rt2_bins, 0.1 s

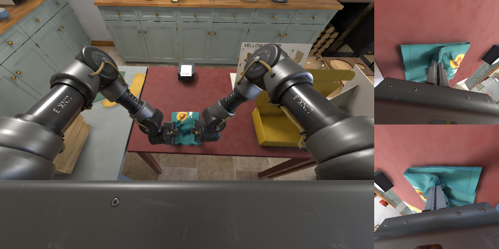R 486 -45 52, 54 22 -82, -84 2 -54, 2. L 474 64 52, 53 -24 -81, 84 -2 55, 3. Base. Head 0 60. Camera 117 0 744, 50 0 -87, 0 -100 0

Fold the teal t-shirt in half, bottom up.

0 128 128 128 128 128 128 242 128 128 128 128 128 128 243 128 128 128 128 128
